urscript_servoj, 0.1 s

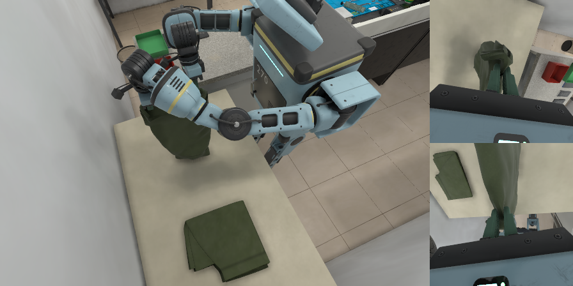R joints 97 25 -65 107 -80 98 -96, 376 -38 404, 1 28 -96, 0 -96 -28, 11. L joints 98 -6 -53 49 67 -106 -131, 554 -40 410, 10 -19 -98, -3 -98 18, 7. Torso joints 520. Base. Camera 498 526 1041, -15 -46 -88, -93 36 -3
servoj([1.6991, 0.4413, -1.1359, 1.8700, -1.4010, 1.7066, -1.6724]) # right
rq_move(231) # right
servoj([1.7019, -0.1102, -0.9216, 0.8559, 1.1659, -1.8432, -2.2869]) # left
rq_move(238) # left
set_torso([0.520])
set_base([0.000, 0.000, 0.0000])

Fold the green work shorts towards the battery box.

servoj([1.7307, 0.4287, -1.0950, 1.8429, -1.3585, 1.7139, -1.6645]) # right
rq_move(242) # right
servoj([1.7406, -0.1013, -0.8912, 0.8523, 1.1833, -1.8660, -2.2882]) # left
rq_move(241) # left
set_base([0.000, 0.000, 0.0001])
